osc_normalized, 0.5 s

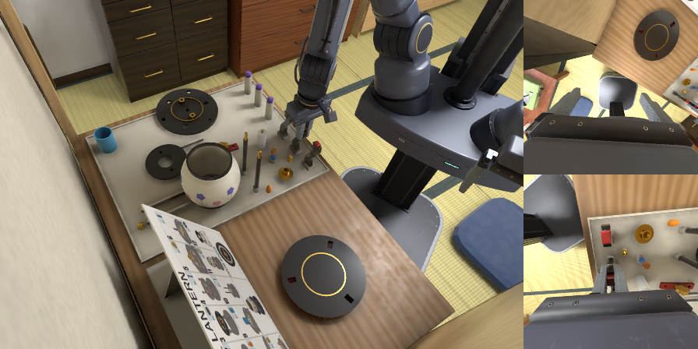R 287 -315 96, 0 1 -100, 91 -42 0, 11. L 430 117 339, 0 0 -100, 0 -100 0, 110. Base. Camera 954 -69 861, -51 -28 -81, -55 83 7

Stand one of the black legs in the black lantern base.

[0.034, 0.012, 0.193, 0.000, 0.000, -0.069, 1.00, 0.000, 0.000, 0.000, 0.000, 0.000, 0.000, -1.00, 0.000, 0.000, 0.000]
